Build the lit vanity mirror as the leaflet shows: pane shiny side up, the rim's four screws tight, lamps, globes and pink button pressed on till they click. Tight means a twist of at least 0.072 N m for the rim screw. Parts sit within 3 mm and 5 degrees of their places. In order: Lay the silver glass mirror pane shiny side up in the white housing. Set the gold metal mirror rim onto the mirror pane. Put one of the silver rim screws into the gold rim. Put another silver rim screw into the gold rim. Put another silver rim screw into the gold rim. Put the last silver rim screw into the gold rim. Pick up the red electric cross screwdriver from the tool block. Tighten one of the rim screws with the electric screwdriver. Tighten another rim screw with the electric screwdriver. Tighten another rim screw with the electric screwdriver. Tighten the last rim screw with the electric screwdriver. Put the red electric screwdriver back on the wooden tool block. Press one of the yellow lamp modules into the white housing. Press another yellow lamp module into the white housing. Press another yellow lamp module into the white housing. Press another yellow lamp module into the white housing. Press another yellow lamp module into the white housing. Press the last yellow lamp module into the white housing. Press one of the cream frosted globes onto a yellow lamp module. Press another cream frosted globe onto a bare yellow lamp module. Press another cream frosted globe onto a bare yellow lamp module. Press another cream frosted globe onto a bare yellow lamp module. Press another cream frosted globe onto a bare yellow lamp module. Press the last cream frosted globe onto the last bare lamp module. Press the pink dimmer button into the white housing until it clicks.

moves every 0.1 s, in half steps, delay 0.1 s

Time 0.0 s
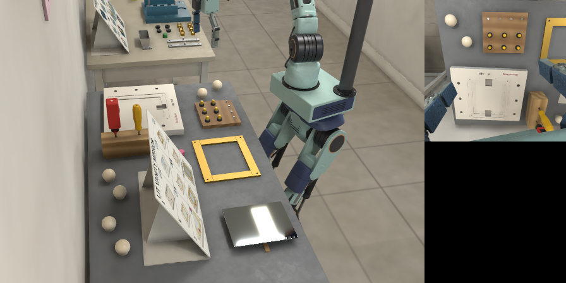C537 R504703671500600500547500412138e584628707

hold
R501498498
R502492495502498501500
R507482485504496502500
R512470473505492504500e517482472
R517462462508490506500e524474461
R524458452511486505500e525470450
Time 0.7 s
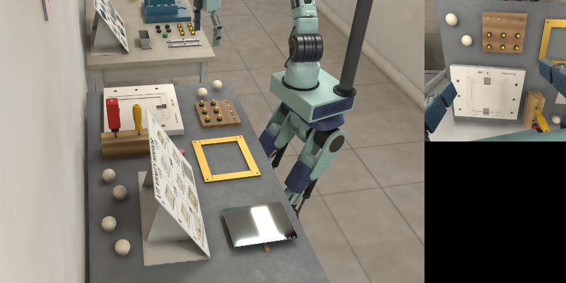C537 R506698667497600503551504414138e588624702

R532458440514484502500e525466439
R538464430517482501500e524468427
R545472419521478498500e523468416
R551486411522476495500e519470405
R555502406525474489500e513474398
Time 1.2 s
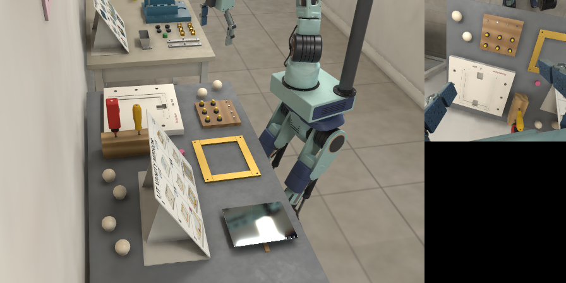C537 R516689649494598518565518426138e595616682

R561522409524474485500e504482394
R564538412524476480500e498488394
R561550413523476478500e489496394
R553558412516480479500
R541562404505486485500
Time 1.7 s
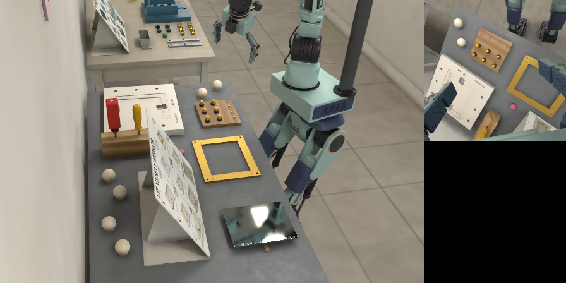C537 R533698625502592540583521448138e593613653

R526560393490492493500e475508438
R513554379476498500500e472508459
R499544366465504504500e475508469
R493528361460508506500e479508478
R490512371459510508500e485506489
